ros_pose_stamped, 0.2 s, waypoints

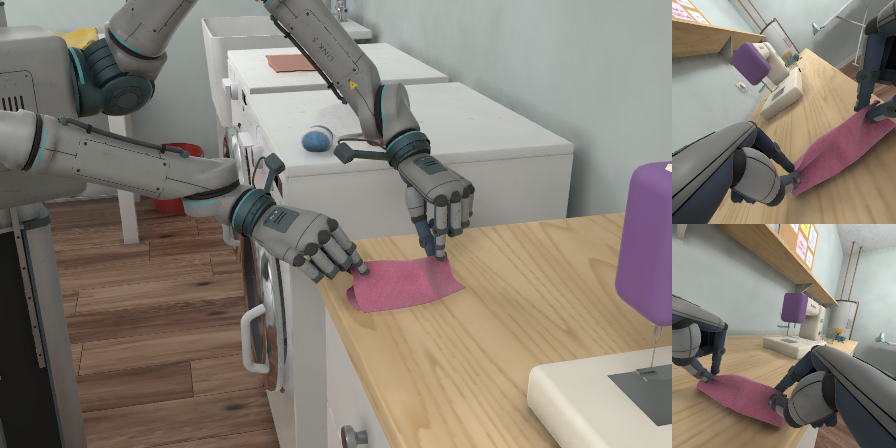R 541 345 842, 32 57 -75, 92 1 40, 0, tips 21 42 122, 22 56 121, 6 28 81, -8 26 73, -17 29 64. L 548 482 839, 24 2 -97, -97 0 -24, 0, tips 21 -39 123, 21 -54 121, 5 -28 81, -8 -26 73, -17 -29 64. Camera 1257 -141 1269, -78 50 -38, 54 84 -1
right_pose: {position: {x: 0.5405, y: 0.3453, z: 0.8420}, orientation: {x: -0.613, y: -0.708, z: -0.344, w: 0.072}}
right_gripper: {position: 0.0000}
right_thumb: {thumb_x: 0.0208, thumb_y: 0.0417, thumb_z: 0.1224}
right_index: {index_x: 0.0217, index_y: 0.0563, index_z: 0.1215}
right_middle: {middle_x: 0.0057, middle_y: 0.0285, middle_z: 0.0811}
right_ring: {ring_x: -0.0085, ring_y: 0.0258, ring_z: 0.0728}
right_little: {little_x: -0.0173, little_y: 0.0291, little_z: 0.0642}
left_pose: {position: {x: 0.5481, y: 0.4824, z: 0.8394}, orientation: {x: -0.704, y: 0.700, z: -0.079, w: 0.089}}
left_gripper: {position: 0.0000}
left_thumb: {thumb_x: 0.0211, thumb_y: -0.0386, thumb_z: 0.1228}
left_index: {index_x: 0.0214, index_y: -0.0539, index_z: 0.1208}
left_middle: {middle_x: 0.0052, middle_y: -0.0284, middle_z: 0.0814}
left_ring: {ring_x: -0.0085, ring_y: -0.0260, ring_z: 0.0727}
left_little: {little_x: -0.0172, little_y: -0.0289, little_z: 0.0639}

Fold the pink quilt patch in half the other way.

right_pose: {position: {x: 0.5318, y: 0.3447, z: 0.8350}, orientation: {x: -0.622, y: -0.699, z: -0.345, w: 0.067}}
right_thumb: {thumb_x: 0.0212, thumb_y: 0.0442, thumb_z: 0.1214}
right_index: {index_x: 0.0214, index_y: 0.0532, index_z: 0.1207}
right_middle: {middle_x: 0.0052, middle_y: 0.0284, middle_z: 0.0814}
right_ring: {ring_x: -0.0087, ring_y: 0.0257, ring_z: 0.0725}
right_little: {little_x: -0.0168, little_y: 0.0295, little_z: 0.0646}
left_pose: {position: {x: 0.5429, y: 0.4820, z: 0.8333}, orientation: {x: -0.696, y: 0.710, z: -0.074, w: 0.082}}
left_thumb: {thumb_x: 0.0207, thumb_y: -0.0386, thumb_z: 0.1226}
left_index: {index_x: 0.0214, index_y: -0.0533, index_z: 0.1209}
left_middle: {middle_x: 0.0053, middle_y: -0.0283, middle_z: 0.0814}
left_ring: {ring_x: -0.0086, ring_y: -0.0260, ring_z: 0.0723}
left_little: {little_x: -0.0168, little_y: -0.0290, little_z: 0.0647}
